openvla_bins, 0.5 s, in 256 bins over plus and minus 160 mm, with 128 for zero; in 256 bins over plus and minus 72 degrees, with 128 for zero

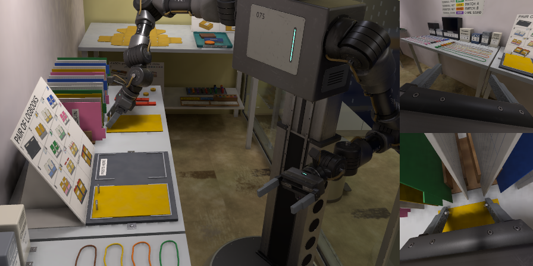R -346 -53 1699, -61 74 29, -14 -46 88, 85. L 202 174 1146, -78 39 -48, -59 -23 77, 110. Base. Camera 1616, 5 -89 -46

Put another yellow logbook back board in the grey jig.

129 107 116 128 128 128 162 128 128 128 128 128 128 255 128 128 128
